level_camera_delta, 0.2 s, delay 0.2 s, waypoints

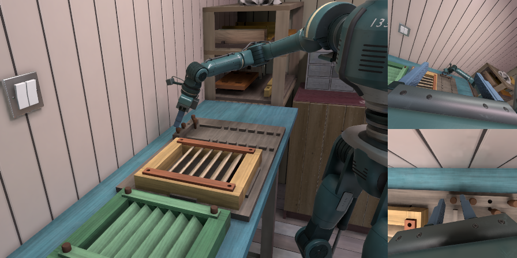R -77 440 1147, -38 92 6, 15 0 99, 36. L 280 -45 699, -75 18 63, 55 -35 76, 110. Base. Camera 529, -1 38 92, 100 4 0

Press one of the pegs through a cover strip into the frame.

R501521501500501500500 L500500500 B500500500
